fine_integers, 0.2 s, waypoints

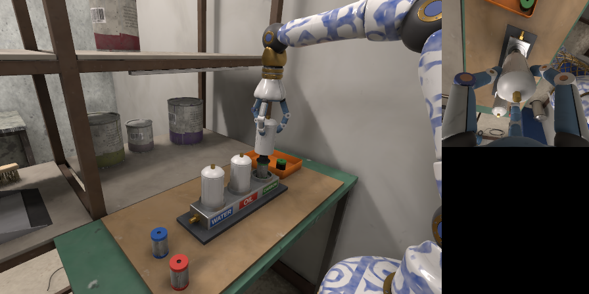R 528 -151 239, 0 1 -100, -97 24 0, 52, tips 0 -33 146, 31 18 146, -29 17 146. Base. Camera 151 445 460, 64 -67 -38, -72 -70 3
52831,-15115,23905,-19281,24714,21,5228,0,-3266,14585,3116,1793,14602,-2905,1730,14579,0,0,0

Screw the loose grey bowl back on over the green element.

52681,-15075,21726,-19182,24814,60,3767,0,-280,13242,-535,-548,12501,661,-344,12460,-3,-2,0
